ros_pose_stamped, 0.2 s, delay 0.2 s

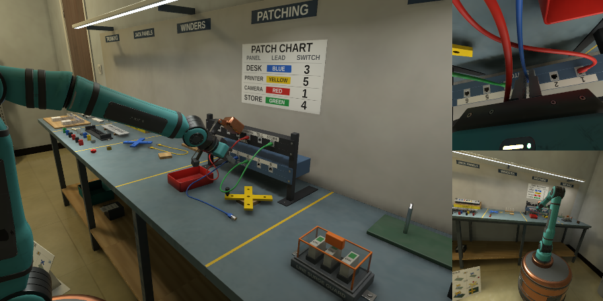R 501 -563 912, 55 -53 -65, 70 71 0, 7. Base. Camera -508 -619 1284, 95 7 -31, 7 -100 0
pose: {position: {x: 0.5005, y: -0.5628, z: 0.9121}, orientation: {x: 0.343, y: 0.840, z: -0.158, w: 0.389}}
gripper: {position: 0.0071}
base: {forward: 0.0000, left: 0.0000, turn_left: 0.000}

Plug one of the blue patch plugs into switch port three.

pose: {position: {x: 0.4996, y: -0.5621, z: 0.9131}, orientation: {x: 0.342, y: 0.839, z: -0.160, w: 0.392}}
gripper: {position: 0.0000}
base: {forward: 0.0001, left: -0.0001, turn_left: 0.000}
